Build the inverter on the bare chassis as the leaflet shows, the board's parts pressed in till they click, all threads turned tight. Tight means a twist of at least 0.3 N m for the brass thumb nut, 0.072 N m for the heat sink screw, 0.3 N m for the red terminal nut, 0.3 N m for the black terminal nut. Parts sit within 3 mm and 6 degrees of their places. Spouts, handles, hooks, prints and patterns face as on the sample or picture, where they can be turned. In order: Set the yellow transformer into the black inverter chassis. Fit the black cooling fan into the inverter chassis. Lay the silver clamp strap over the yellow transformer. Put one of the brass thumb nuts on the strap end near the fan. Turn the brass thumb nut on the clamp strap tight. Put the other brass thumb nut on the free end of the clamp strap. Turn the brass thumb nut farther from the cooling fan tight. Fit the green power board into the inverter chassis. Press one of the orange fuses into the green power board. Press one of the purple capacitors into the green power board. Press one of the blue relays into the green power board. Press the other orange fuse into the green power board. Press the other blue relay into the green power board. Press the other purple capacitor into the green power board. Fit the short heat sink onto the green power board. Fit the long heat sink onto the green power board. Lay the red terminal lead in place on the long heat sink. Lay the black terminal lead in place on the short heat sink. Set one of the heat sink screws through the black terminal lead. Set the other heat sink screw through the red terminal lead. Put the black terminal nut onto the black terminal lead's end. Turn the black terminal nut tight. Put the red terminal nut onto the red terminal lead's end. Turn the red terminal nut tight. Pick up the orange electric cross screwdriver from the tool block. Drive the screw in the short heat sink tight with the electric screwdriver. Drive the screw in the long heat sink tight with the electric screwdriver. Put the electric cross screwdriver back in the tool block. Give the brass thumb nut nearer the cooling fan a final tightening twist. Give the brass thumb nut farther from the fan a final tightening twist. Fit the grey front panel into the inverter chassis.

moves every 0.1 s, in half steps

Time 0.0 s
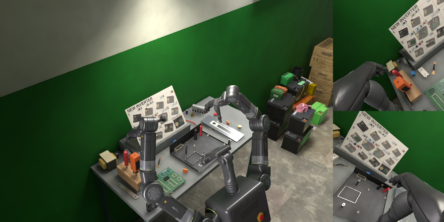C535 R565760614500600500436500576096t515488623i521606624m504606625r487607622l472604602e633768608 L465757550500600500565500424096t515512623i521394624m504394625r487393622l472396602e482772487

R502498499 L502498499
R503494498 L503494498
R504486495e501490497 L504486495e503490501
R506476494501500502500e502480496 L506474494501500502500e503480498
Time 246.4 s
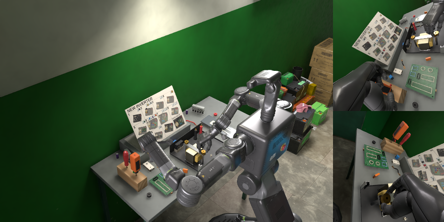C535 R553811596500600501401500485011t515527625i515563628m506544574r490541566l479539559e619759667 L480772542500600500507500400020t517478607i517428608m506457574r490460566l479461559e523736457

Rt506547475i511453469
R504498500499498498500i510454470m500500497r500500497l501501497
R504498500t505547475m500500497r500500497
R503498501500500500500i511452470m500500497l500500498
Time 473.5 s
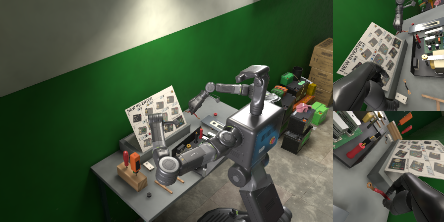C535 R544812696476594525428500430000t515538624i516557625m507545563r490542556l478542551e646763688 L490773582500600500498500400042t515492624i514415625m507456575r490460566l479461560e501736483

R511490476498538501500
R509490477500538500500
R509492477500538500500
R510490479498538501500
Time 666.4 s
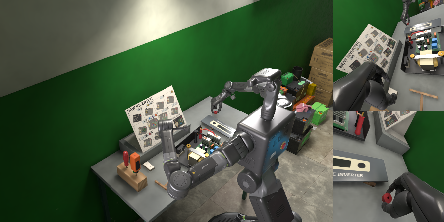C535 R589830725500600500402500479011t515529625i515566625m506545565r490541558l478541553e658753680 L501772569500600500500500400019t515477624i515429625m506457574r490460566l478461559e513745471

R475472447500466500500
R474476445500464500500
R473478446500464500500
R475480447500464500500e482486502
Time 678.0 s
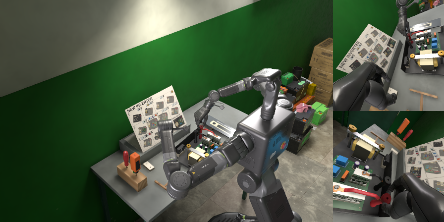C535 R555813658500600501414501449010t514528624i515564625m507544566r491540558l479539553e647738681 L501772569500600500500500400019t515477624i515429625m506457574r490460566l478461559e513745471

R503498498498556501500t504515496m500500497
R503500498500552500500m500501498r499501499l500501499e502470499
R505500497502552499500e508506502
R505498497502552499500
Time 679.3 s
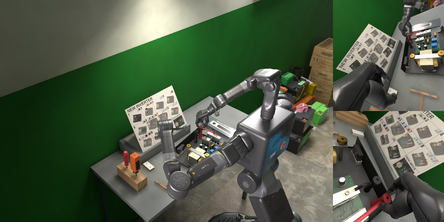C535 R555813658499600499401499511011t514529624i515564625m507545563r490543556l478542551e649736681 L501772569500600500500500400019t515477624i515429625m506457574r490460566l478461559e512746471

R501498497502498499500t503508498i501491498
R501498497502494499500t500501500i500499500
R501498497502486499500t500499500i500501500
R502498496502478499500t500499500i500502500
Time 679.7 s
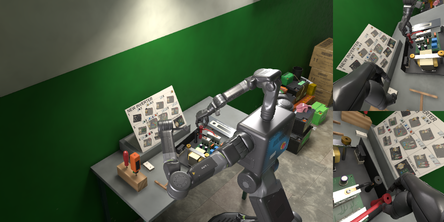C535 R555813657500600499400500504013t514527624i515566625m507545563r490543556l478542551e649735681 L501772569500600500500500400019t515477624i515429625m506457574r490460566l478461559e512746471

R503500498502466499500t500498500i500502500e488468496
R501500502502456499500t500498500i500503500
R500498504500452500500t500497500m500500501e494496499
R501498502500448500500t501498500m500499505r500499502l500499501e509542503
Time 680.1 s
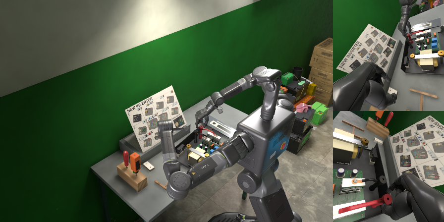C535 R555813657500600500404500472017t514525624i515569625m507545564r490543556l478542551e647731680 L501772569500600500500500400019t515477624i515429625m506457574r490460566l478461559e513746471

R503498501500442500500i500501500m500498507r500498506l501498505e515578505
R503498501500434500500m499499507r500498504l500498504e500586500
R504500502500428500500m499500502r500498506
R503500501500416500500m500500502r500499505l500500502
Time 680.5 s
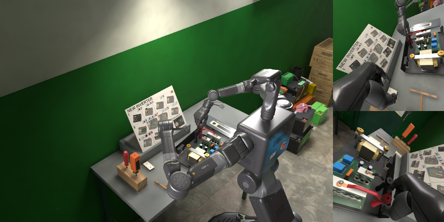C535 R555813658501600500429501429017t515524624i515570625m506543570r490540562l478540555e646746680 L501772569500600500500500400019t515477624i515429625m506457574r490460566l478461559e512746472

R500498500501406502500m500500502
R502498499498402501500
R502498499500400500500m500500502r500500501l501500502
R502498499500400500500m500501502r500500501e404500464
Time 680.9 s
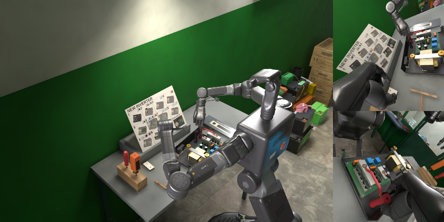C535 R555813657500600499494499400017t515524624i515570625m506543573r490540565l479540557e630752676 L501772569500600500500500400019t515477624i515429625m506457574r490460566l478461559e512746472

R503500501502408499500
R503498501502428499500l500500502e432484468
R504498500502450499500
R504496502503474501500
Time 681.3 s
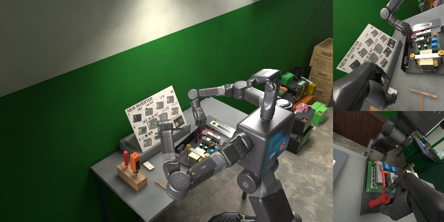C535 R555812657500600499538499407018t515524624i515570625m506544574r490540566l479540559e616750670 L501773569500600500500500400019t515477624i515429625m506457574r490460566l478461559e512746472

hold
hold
hold
R503500501500500500500
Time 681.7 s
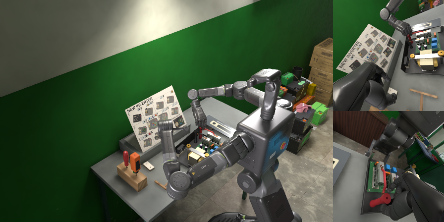C535 R555813657500600500541500409018t515524624i515570625m506544574r490540566l479540560e615750669 L501772569500600500500500400019t515477624i515429625m506457574r490460566l478461559e512746472

R506500501
hold
hold
hold
Rt500505500i500495500
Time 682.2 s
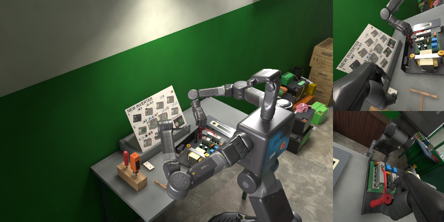C535 R555813657500600500541500409018t515524624i515570625m506544574r490540566l479540560e615750669 L501772569500600500500500400019t515477624i515429625m506457574r490460566l478461559e512746472

hold
Ri500495500
R503498501500502500500t500499500i500494500
R502498499500504500500t500503499i500496499
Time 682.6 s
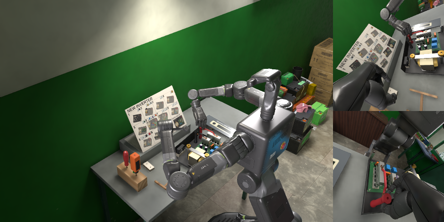C535 R555813657500600500540500409013t515526625i515565626m506544574r490540566l479540560e615750669 L501772569500600500500500400019t515477624i515429625m506457574r490460566l478461559e512746472

R502498499500508500500t501510497i501491497m500500498r500500498l500500498
R503498501500522500500t501513497i502490497m500500497r500500497
R503498501500540500500t501508498i501494498m500500497l501500497
R503498501501564502500m500500497r500500497e559498529
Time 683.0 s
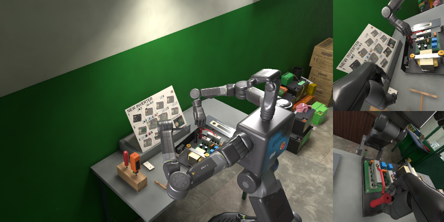C535 R555813657500600500519500402011t514528624i516564625m506544571r490540563l479540557e619750671 L501772569500600500500500400019t515477624i515429625m506457574r490460566l478461559e512746472

R503496501501582502500m500500497r500500497l501501498
R506496501498590501500t503509498i501493498m500500497l500500498e585494533
R504498500498594501500t502510498i501491498m500500497r500500497l500500498
R503498501501594502500t502511497i501490497m500500497l500500498
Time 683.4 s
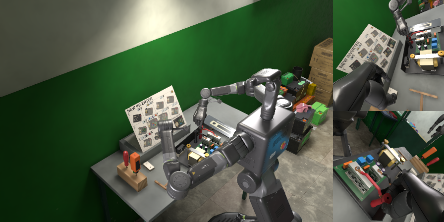C535 R555813657501600500454501411010t514529624i516564625m507544567r490540560l479540554e636749678 L501772569500600500500500400019t515477624i515429625m506457574r490460566l478461559e513745471

R503498501501592502500t503512497i502488496m500500497r500501497l500501498e576478518
R503498501501584502500t503514497i502486496m500500497l500501498e558462513
R503498501498578501500t503514496r500501498l500501498e539448508
R503498501498570501500m500501498
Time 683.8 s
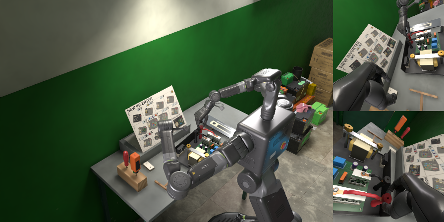C535 R555813658500600500412500453010t514529624i516564625m507544564r490541557l478541552e648742681 L501772569500600500500500400019t515477624i515429625m506457574r490460566l478461559e513745471

R504498500500562500500t503512497i501488496r499501499l500501499
R504498500500558500500t503506499i501492498e510482501 Le500498500
R503498498500556500500t503505499i501492498r499502499e513514501
R504498500500552500500t503507498i501491497
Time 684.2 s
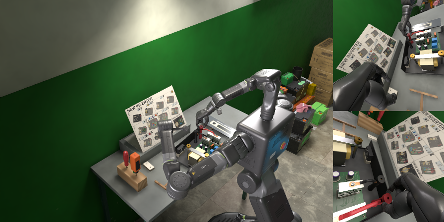C535 R555813657500600500400500493011t514529624i515565625m507545563r490543556l478542551e650738681 L501772569500600500500500400019t515477624i515429625m506457574r490460566l478461559e512746471

R503498501501546502500t503509498i502489497
R503498501501528502500t503510497i502487496
Rt502512497i502486496
Rt502513497i502485496
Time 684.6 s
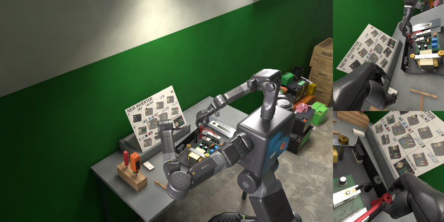C535 R555813657499600500400499510010t515530624i515565625m507545563r489543556l478542551e651741681 L501772569500600500500500400019t515477624i515429625m506457574r490460566l478461559e512746471

hold
Rt502508498i502490497
Rt502504499i501493498
R504498502m500500501
Rt501505499r500500501
Rl501499501
Rt501507499i501491498
hold
Rt501508498i501490497m500500499r500500499l500500499
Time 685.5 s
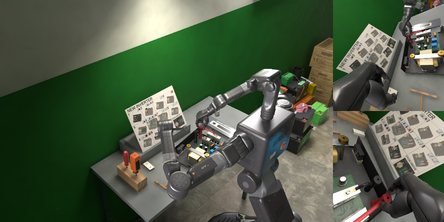C535 R555813657500600500400500510010t516529624i515565625m507545564r490543557l479541552e651741681 L501772569500600500500500400019t515477624i515429625m506457574r490460566l478461559e512746471

Rt500503499i500495499
R503498501500498500500t500499500i500500499m500500501r500500499l500501500
R503498501500492500500i500501500m500500501r500500501l500500501
R502498499500484500500t500498500i500502500r500500501
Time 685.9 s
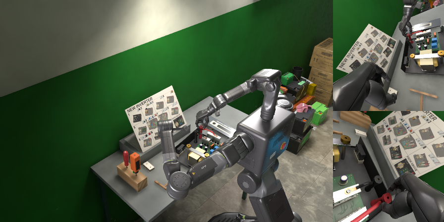C535 R556813657500600500400500505012t515528624i515567625m507545564r490543557l478542552e651740681 L501772569500600500500500400019t515477624i515429625m506457574r490460566l478461559e512746471

R502498499500470500500t500497500i500502500e493474500
R502498499500454500500t500496500i500503500 Le500502500
R501498502500446500500e490484499
R499496503500442500500e499522498 Le500494500
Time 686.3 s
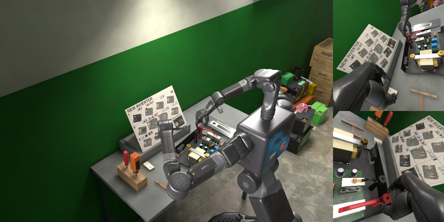C535 R555812657500600500403500477017t515525624i515570625m507545564r490543557l478541552e649736681 L501772569500600500500500400019t515477624i515429625m506457574r490460566l478461559e512746472

R502500499500438500500m500499504r500500502l501499502e497564499
R502496499498432501500m500500506e492574495
R504502500500424500500m500500506r500497504l501497504
R503498501501414502500m500500502r500499503
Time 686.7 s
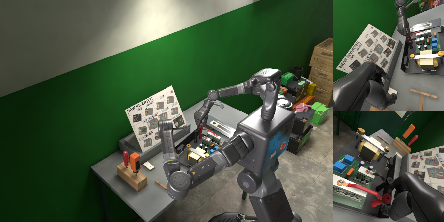C535 R556813658500600500431500428018t515524624i515570625m507544570r490541561l479539555e647749680 L501772569500600500500500400019t515477624i515429625m506457574r490460566l478461559e512746472

R502498499500408500500m499500502l501498503
R500498500500406500500m499500502r500500502
R500498500500404500500r500500502
R503500501500404500500i500499500m500500502r500500502l500501501e406496468
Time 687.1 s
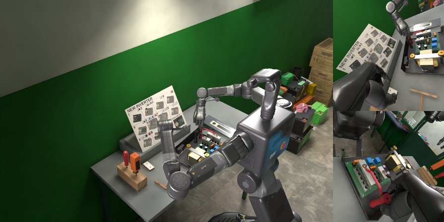C535 R555813657500600500484500401018t515524624i515571625m506544571r490541563l479538557e631753676 L501772569500600500500500400019t515477624i515429625m506457574r490460566l478461559e512746472

R504498500500414500500m500500502r500500502
R503496501503434501500r500500502l500501501e441484474
R504498502503458501500m500500502l500500501
R504498502502482499500r500499501l500500501
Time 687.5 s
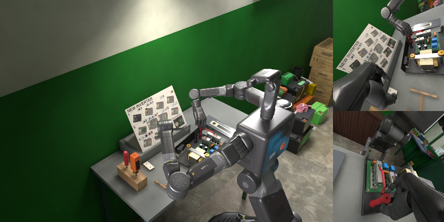C535 R555813657500600500535500406018t515524624i515570626m506544574r490541565l479539559e618751671 L501772569500600500500500400019t515477624i515429625m506457574r490460566l478461559e512746472

hold
hold
hold
Rt500505500i500495500
hold
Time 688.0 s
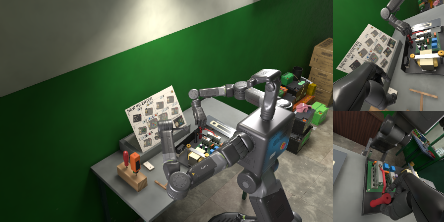C535 R555813657500600500535500406017t515524624i515570626m506544574r490540566l478539559e617751670 L501772569500600500500500400019t515477624i515429625m506457574r490460566l478461559e512746472

R504498500500502500500t500505500i500494500
Rt499500500i500494500
R503498501500502500500t500506498i500494498m500500499
R502498499500506500500t501512497i501489497m500500497r500500497l501501498
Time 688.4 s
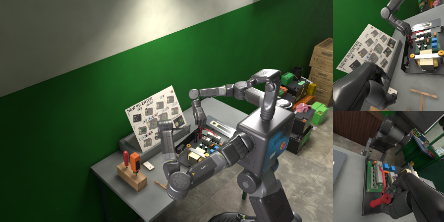C535 R555813657500600500534500406013t515526625i515565626m506544574r490540566l478539559e617751670 L501772569500600500500500400019t515477624i515429625m506457574r490460566l478461559e512746472

R502500499501522502500t502518495i503485495
R503498501501544502500m500500497r500500497l501501497
R503498501498572501500t502518495i502485495m500500497r500500497e564498530
R504498500498596501500m500500497l500500498
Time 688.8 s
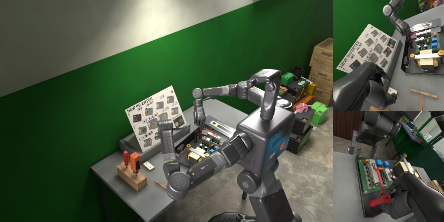C535 R555813657500600500503500400011t513528624i516564625m506544570r490540562l479540556e625751674 L501772569500600500500500400019t515477624i515429625m506457574r490460566l478461559e512746472

R504498500500606500500t504517495m500500497r500500497l500500498
R504498500500608500500e596486527
R504498500499598503500t505517495m500500497r500501497l500501498
R504498500499586503500e556458514
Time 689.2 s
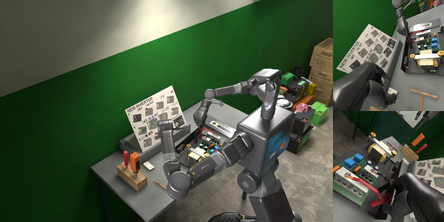C535 R555813657501600500433501426010t513529624i515564625m506544567r490540559l479540554e644749680 L501772569500600500500500400019t515477624i515429625m506457574r490460566l478461559e512746471

R503498501501580502500t505516496m500500497r500501498l500501498
R503498501500570500500
R503498498500562500500m500501497r500501498l500501498
R503500498500558500500e510488501
